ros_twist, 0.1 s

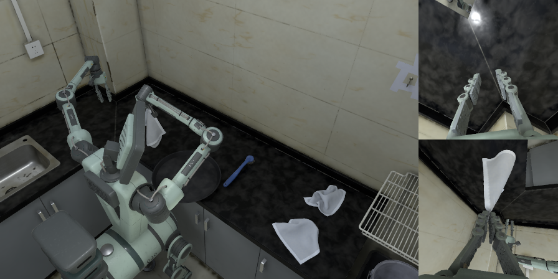R 461 252 1059, 41 53 -74, -85 52 -10, 3. L 488 690 888, 0 -13 -99, -64 76 -10, 37. Camera -326 -827 2027, 56 48 -68, 65 -76 -1

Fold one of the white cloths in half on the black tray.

right_twist: {linear: {x: -0.072, y: 0.272, z: -0.044}, angular: {x: 0.24, y: 0.49, z: -0.03}}
right_gripper: {position: 0.004}
left_twist: {linear: {x: 0.000, y: 0.000, z: 0.000}, angular: {x: 0.00, y: 0.00, z: 0.00}}
left_gripper: {position: 0.037}
